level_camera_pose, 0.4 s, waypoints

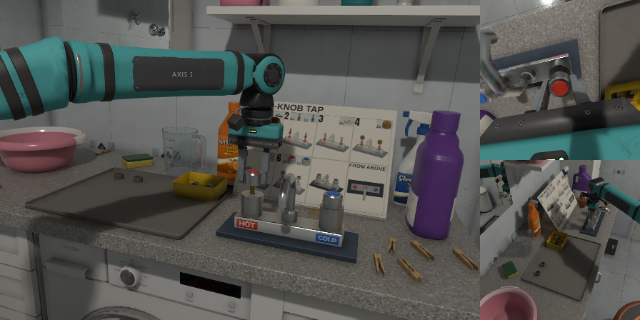R 40 249 784, 0 100 0, -95 0 32, 39. Camera 381, 1 26 97, 100 -4 0
R510562446500600500405500532039

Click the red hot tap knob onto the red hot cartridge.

R510569446500600500405500532029
